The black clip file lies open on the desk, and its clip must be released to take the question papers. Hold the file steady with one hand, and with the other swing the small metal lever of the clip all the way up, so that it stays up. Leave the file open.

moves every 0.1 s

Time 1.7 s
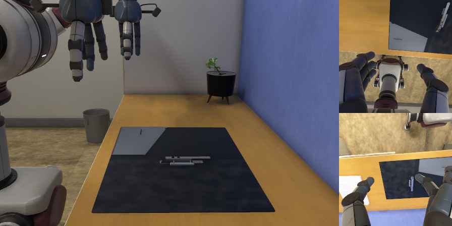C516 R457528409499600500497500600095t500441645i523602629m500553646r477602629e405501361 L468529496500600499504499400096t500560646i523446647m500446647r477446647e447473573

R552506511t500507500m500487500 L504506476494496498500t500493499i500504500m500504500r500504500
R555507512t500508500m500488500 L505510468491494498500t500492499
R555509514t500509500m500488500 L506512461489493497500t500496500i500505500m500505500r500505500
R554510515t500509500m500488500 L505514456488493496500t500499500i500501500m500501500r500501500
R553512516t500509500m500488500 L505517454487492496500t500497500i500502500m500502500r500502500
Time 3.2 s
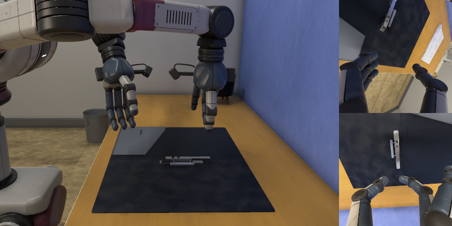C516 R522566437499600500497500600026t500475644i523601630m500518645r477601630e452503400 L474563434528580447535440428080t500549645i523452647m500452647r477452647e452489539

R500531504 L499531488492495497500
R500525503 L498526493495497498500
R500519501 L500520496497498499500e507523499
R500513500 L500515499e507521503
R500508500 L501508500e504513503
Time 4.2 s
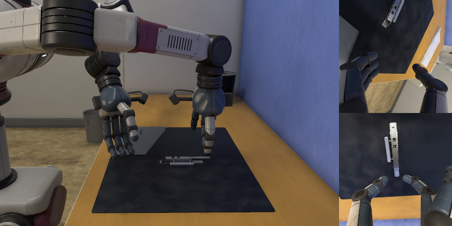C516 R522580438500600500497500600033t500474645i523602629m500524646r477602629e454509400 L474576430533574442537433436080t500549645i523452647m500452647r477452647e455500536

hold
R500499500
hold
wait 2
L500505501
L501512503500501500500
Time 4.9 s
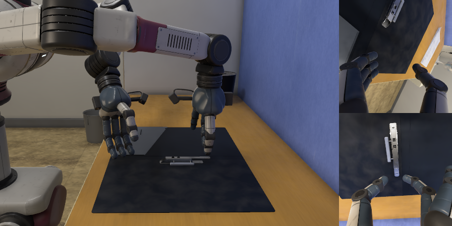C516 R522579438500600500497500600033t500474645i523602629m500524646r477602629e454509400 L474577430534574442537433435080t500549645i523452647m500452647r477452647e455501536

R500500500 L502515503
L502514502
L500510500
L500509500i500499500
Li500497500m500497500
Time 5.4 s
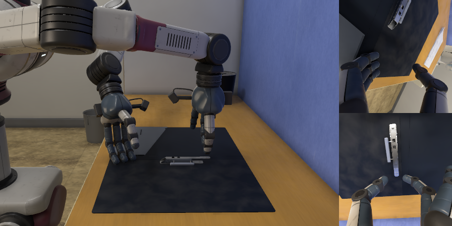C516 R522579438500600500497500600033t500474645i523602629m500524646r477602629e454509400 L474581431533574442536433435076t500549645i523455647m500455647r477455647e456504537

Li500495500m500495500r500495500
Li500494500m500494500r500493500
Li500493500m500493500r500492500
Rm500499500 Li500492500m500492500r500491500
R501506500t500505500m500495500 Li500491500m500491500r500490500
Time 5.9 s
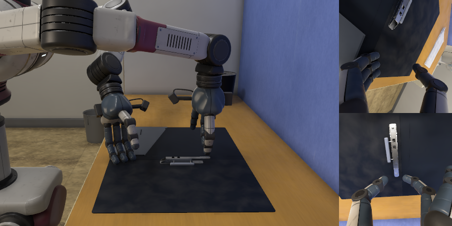C516 R522580438500600500497500600033t500474645i523602629m500524646r477602629e454509400 L474582431533575443537434435075t500549645i523456646m500456646r477456646e456504536

R502517501 Li500490500m500490500r500490500
R502522501t500505500m500495500 L501505499i500490500m500490500r500489500
R501519501t500505500m500495500 Li500490500m500489500r500489500
R501511500t500505500m500495500 L500505499i500489500m500489500r500488500
Rt500505500m500495500 L500504499i500489500m500489500r500488500
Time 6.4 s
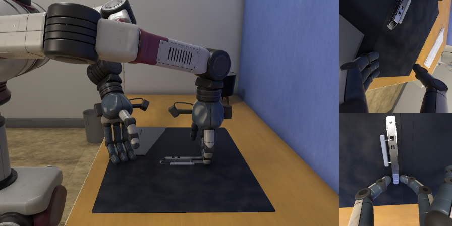C516 R522588439500600500497500600018t500481645i523602629m500517646r477602629e455513401 L474581431533575442537434435077t500549645i523454646m500454646r477455646e456504536

Rt500505500m500495500 Li500489500m500488500r500488500
Rt500504500m500495500
Rt500505500m500501500 Li500490499r500488499
Rt500505500m500501500 Li500490499m500489499
Rt500505498i500499501m500490496r500499501 Li500490499
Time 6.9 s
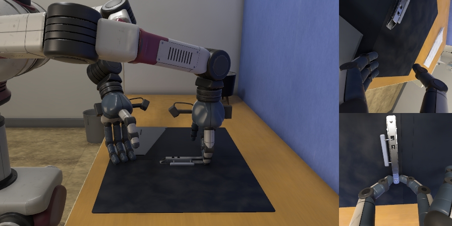C516 R523588439500600500497500600011t500487645i523602629m500515647r477602629e455513401 L475581431533574442536433435079t500549645i523452647m500452647r477453647e456503536

Rt500513493i500496504m500474487r500496504
Rt500522488i500494505m500462477r500494505 L500505500
Rt500523487i500494505m500461476r500494505
Rt500520489i500494505m500472481r500494505
Ri500494505m500472482r500494505 L499505501m500490499r500489499
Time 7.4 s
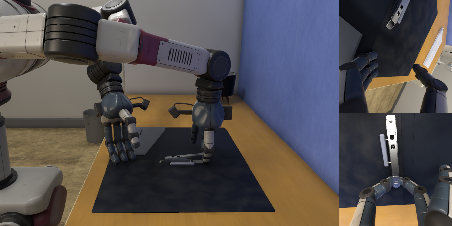C516 R523588439500600500497500600000t500492642i523595635m500503642r477595635e455513401 L475581431533574442536433435080t500549645i523451647m500451647r477452647e456503536

Rt500498501i500506495m500502502r500506495
Rt500507497i500506495m500488495r500506495
Rt500517491i500502498m500475484r500502498 Lr500490499
R501500500t500505499i500503497m500492497r500503497
Rt500513494i500501499m500480489r500501499 Li500493499m500491499
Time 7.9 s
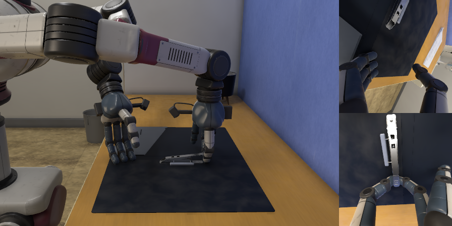C516 R523588439500600500497500600000t500491643i523596635m500504644r477596635e455513401 L475581431533574442536433435080t500549645i523451646m500451646r477451646e456503537

Rt500504498i500505495m500492497r500505495 Li500493500
Rt500514493i500503498m500479488r500503498 Lm500492500
Rt500505498i500505495m500491496r500505495 Lr500491500
R501499500i500504497m500492496r500504497 Li500494500
R500494500t500499500i500503497m500501500r500503497
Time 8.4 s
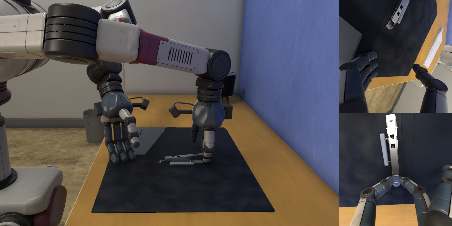C516 R523588439500600500497500600000t500491644i523599632m500504645r477599632e455513401 L475581431533574442536433435080t500549645i523451647m500451647r477451647e456503537

R499487500t500498501i500502498m500505502r500502498 Lm500493499r500492499
R496478500t500498501i500502498r500502498
R492472500m500503501 Li500495499
R487470500t500499500 Li500495500
R482471499
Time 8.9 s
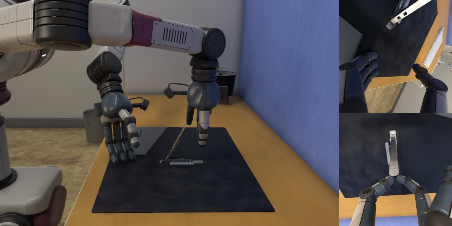C516 R518575439501600500497500600004t500488645i523602630m500510647r477602630e452506398 L475581431533574442536433435080t500549645i523451647m500451646r477451646e456503537

R477474499 Lm500493500
R474478498e486491481 L500506500r500492500
R475485498 Lm500494500
R478491499
R484494500 Lr500492500
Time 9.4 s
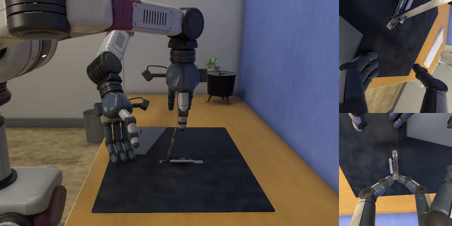C516 R506565438501600500497500600004t500488645i523602629m500510647r477602629e445501389 L474581431533575442537433435080t500549645i523452647m500452646r477452647e456503537

R489497499
L500505500
R499500500 Li500495500
hold
hold
hold
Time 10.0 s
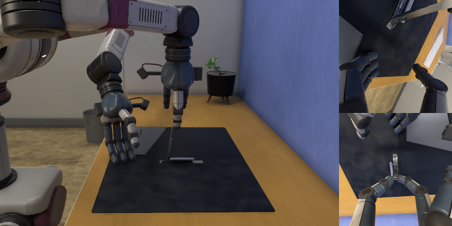C516 R504565438500600500497500600004t500488645i523602629m500510647r477602629e443500387 L474581431533575442537433435080t500549645i523452647m500452646r477452647e456503537

hold
R501502499
hold
hold
R502500500t500499500m500501500 L500503500m500494500
R508495499t500491500m500510500 L500493501
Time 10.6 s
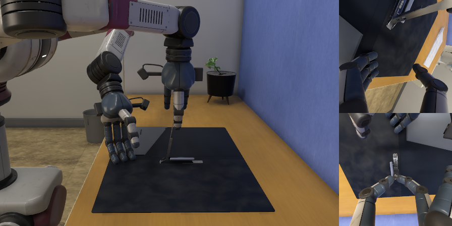C516 R504565438500600500497500600006t500487645i523602629m500511647r477602629e443501387 L474580431533575442537434435081t500549645i523451647m500451647r477451647e456503537

R515488498t500483500m500518500 L499479503
R517475495 L499462508i500500499m500499500r500498500
R515465492t500489500 L497454515i500503500m500504500r500505500
R510462490 L495455523i500504500m500505500r500507500
R506464490 L494461528
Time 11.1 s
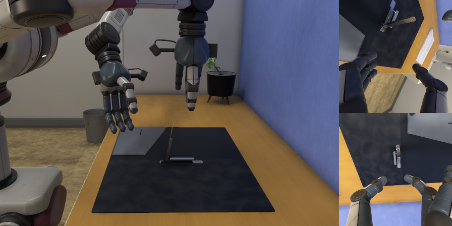C516 R511549434500600500497500600039t500471645i523602629m500528647r477602629e445495391 L473560439533574442536433435081t500549645i523451647m500450647r477450647e454490545

R503471492 L495472526
R501480494 L496483520
R501491497 L498493511m500501500
R501498499 L500498504
hold
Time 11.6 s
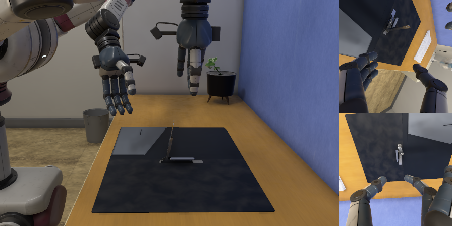C516 R512541432500600500497500600040t500470645i523602629m500528647r477602629e444492392 L471553446533574442536433435080t500550645i523451647m500452647r477452647e453483555

hold
hold
hold
R500501500
hold
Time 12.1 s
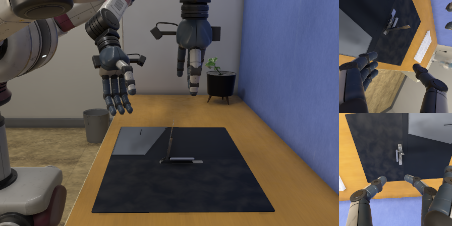C516 R512541432500600500497500600040t500470645i523602629m500528647r477602629e444492392 L471553446533574442536433435080t500550645i523451647m500452647r477452647e453483555

hold
hold
hold
hold
hold
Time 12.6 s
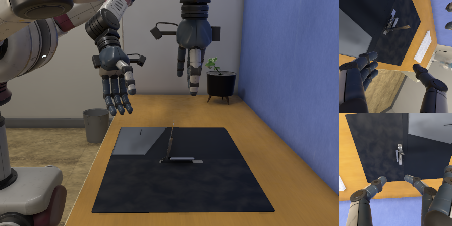C516 R512541432500600500497500600040t500470645i523602629m500528647r477602629e444492392 L471553446533574442536433435080t500550645i523451647m500452647r477452647e453483555

done
